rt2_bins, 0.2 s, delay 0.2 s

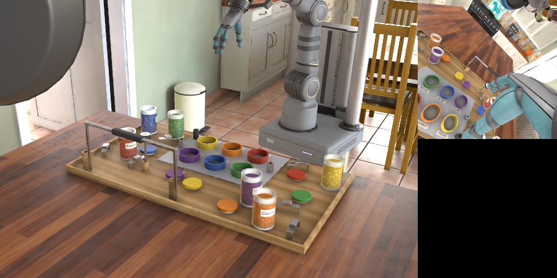R 432 -50 346, 0 0 -100, 100 0 0, 81, tips 13 -10 103, 18 89 104, 3 90 105. Base. Camera 1568 827 705, -70 -58 -42, -65 76 2

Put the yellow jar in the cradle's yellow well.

0 128 129 128 128 128 128 0 128 128 128 128 128 128 128 128 128 155 151 141
